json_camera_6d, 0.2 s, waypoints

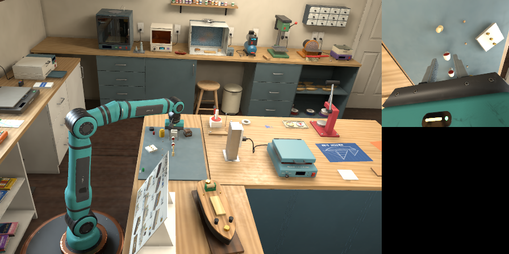R -104 68 1911, -6 86 50, -100 -3 -7, 38. Base. Camera 1127, 6 -86 -51
{"arm": {"position": [-0.104, 0.068, 1.911], "rotation": [0.042, 0.504, -0.863, -0.997, -0.030, -0.066], "gripper": 0.038}, "base": [0.000, 0.000, 0.000]}

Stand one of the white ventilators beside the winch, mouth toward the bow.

{"arm": {"position": [-0.107, 0.074, 1.928], "rotation": [0.052, 0.511, -0.858, -0.996, -0.031, -0.079], "gripper": 0.038}, "base": [0.000, 0.000, 0.000]}
